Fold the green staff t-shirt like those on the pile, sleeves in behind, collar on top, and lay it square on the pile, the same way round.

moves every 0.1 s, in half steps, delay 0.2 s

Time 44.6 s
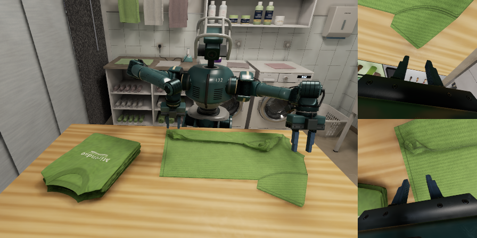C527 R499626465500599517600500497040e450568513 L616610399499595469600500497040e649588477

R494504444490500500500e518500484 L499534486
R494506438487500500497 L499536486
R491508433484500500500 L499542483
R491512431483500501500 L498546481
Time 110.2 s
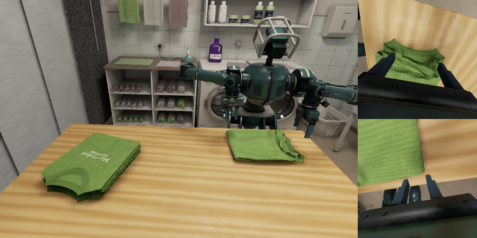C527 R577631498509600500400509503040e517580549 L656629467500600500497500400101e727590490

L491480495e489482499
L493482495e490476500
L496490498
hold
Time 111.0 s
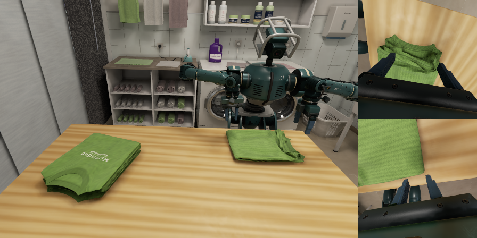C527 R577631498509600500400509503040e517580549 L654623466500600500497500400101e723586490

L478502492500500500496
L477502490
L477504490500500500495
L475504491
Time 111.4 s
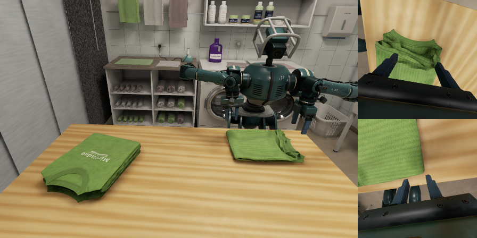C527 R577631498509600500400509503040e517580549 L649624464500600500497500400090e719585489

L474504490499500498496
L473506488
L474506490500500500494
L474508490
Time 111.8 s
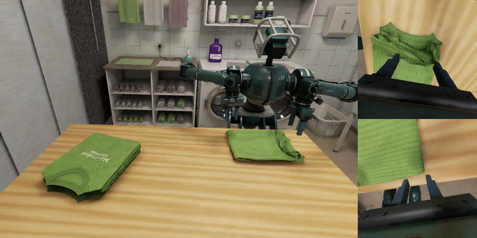C527 R577631498509600500400509503040e517580549 L644625461501600500497500400081e713585488

L473508488500500500495
L471510490
L473510491500500500494
L474510490
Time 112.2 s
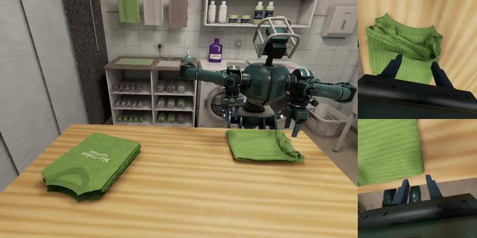C527 R577631498509600500400509503040e517580549 L638626459501600500497500400070e707586487

L474512490498500501495
L474514490
L474516490500500500496
L473518491
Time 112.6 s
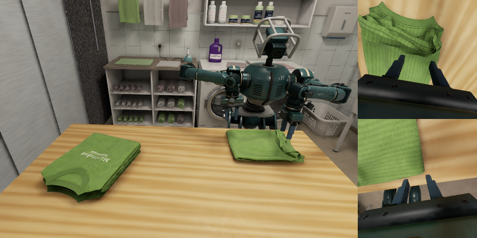C527 R577631498509600500400509503040e517580549 L632629457500600500497500400059e700587487

L471522490500500500495
L471528490e468508502
L471532490500500500496e470510504
L475534491e475510504
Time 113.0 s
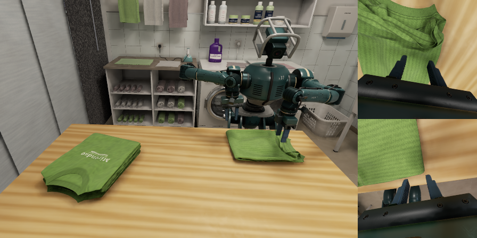C527 R577631498509600500400509503040e517580549 L626633455501600500497500400050e693589487

L478536492498500501496e478518502
L485534494e486516501
L495532497e497516500
L510532500
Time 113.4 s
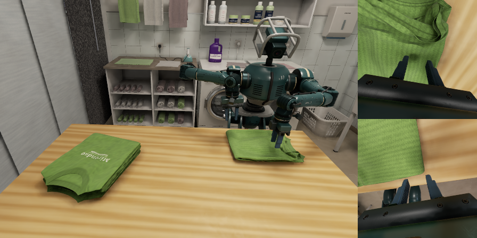C527 R577631498509600500400509503040e517580549 L621641453500600500497500400042e687592487

L523532500
L533528500
L537520499
L539514497
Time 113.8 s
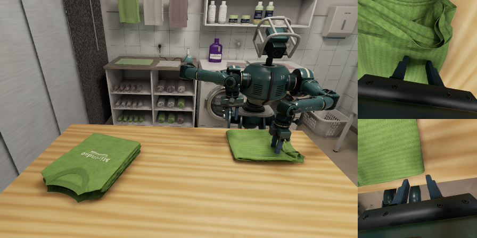C527 R577631498509600500400509503040e517580549 L623647453500600500497500400042e689596487

L540510499
L542506498
L543504499
L543504499
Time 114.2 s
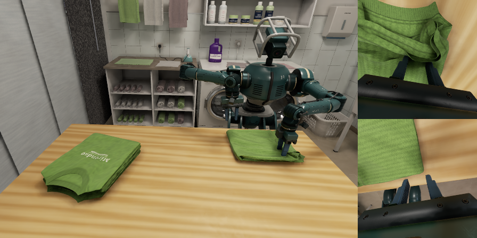C527 R577631498509600500400509503040e517580549 L632651452500600500497500400042e698598486

L543504499e538496500
L544504498
L544504498
L543504499
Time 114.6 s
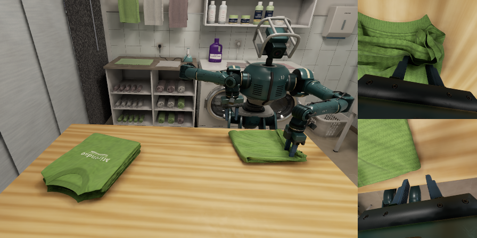C527 R577631498509600500400509503040e517580549 L642652452500600500497500400042e707598486

L540502499
L539500497
L535494495
L530482496
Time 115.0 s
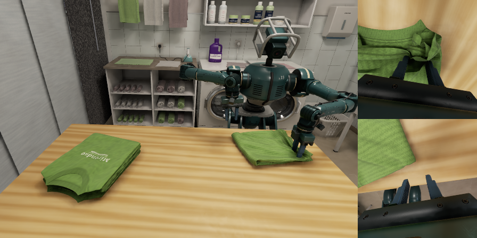C527 R577631498509600500400509503040e517580549 L651652452500600500497500400042e716599487

L523470497
L513466497500502500500
L504468499502504499500
L499470498502504499500
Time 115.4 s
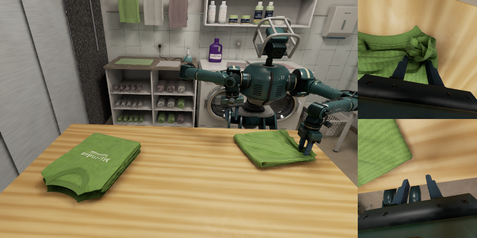C527 R577631498509600500400509503040e517580549 L657648451500600500497500400042e722597489

L497472500500506500500
L497474500500506500500e498480501
L498474497500506500500
L496474495500506500500
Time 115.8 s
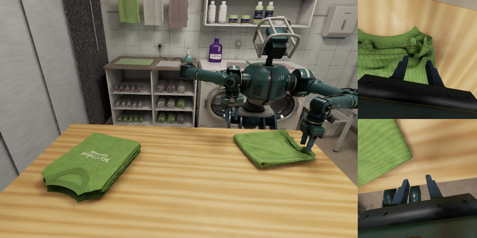C527 R577631498509600500400509503040e517580549 L657641451500600500492500400042e721594489

L496476498
L494476499500504500500
L493476498500506500500
L493478495500506500500
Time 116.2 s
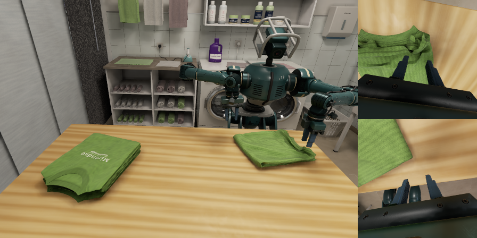C527 R577631498509600500400509503040e517580549 L656636450500600500489500401042e720591488

L493478495500504500500
L492480496500504500500
L490480497500504500500
L490482497500504500500
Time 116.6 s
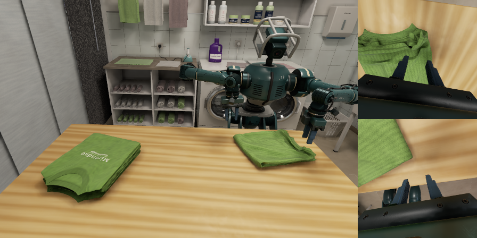C527 R577631498509600500400509503040e517580549 L655631449500600500485500401042e718588488

L490482497500504500500
L489484496500504500500
L489484496
L489486496500502500500
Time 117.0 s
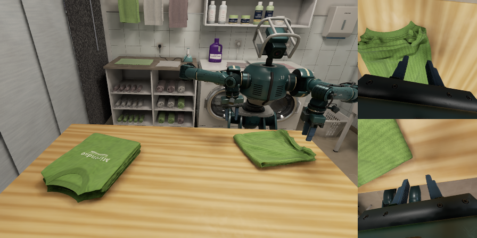C527 R577631498509600500400509503040e517580549 L653627449500600500482500402042e715586488

L490488497500504500500
L494492499
hold
hold
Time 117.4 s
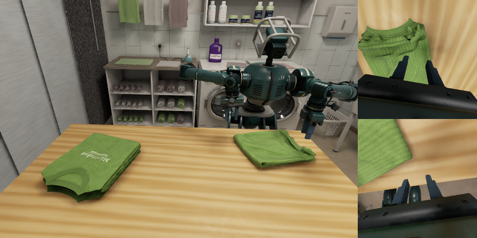C527 R577631498509600500400509503040e517580549 L650624448500600500480500402042e712585488

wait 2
R503500500 B500499500
R507500499 B501498499
R510500500 B501497498
R513500500 B502495498
R514500502500498500500 B502494498
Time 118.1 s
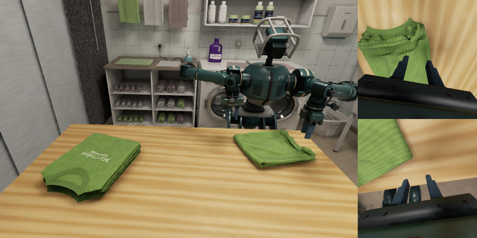C527 R577631498509600500400509503040e517580548 L650623448500600500480500402042e711585488

R516500500 B502493498
R520500499 B502493497
R522500503500498500500 B503492496
R524500501 B504491496
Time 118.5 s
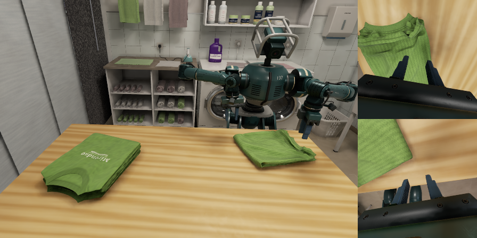C527 R577631498509600500400509502040e515579546 L647624447500600500479500402042e708585487

R526500500 B504489496
R528500500500498500500 B504488496
R530500502 B504488495
R534500501500498500500 B504488495
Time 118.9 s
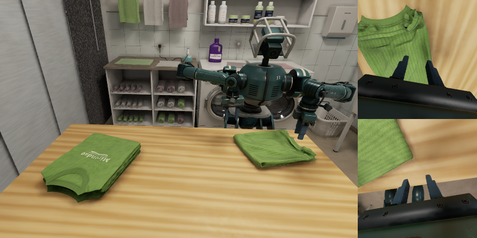C527 R578631497509600500400509503040e513577543 L640624446500600500478500403042e703585485

R534500501 B504487494
R535500503500498500500 B505486494
R537500501 B505485494
R538500500502496499500 B505485494
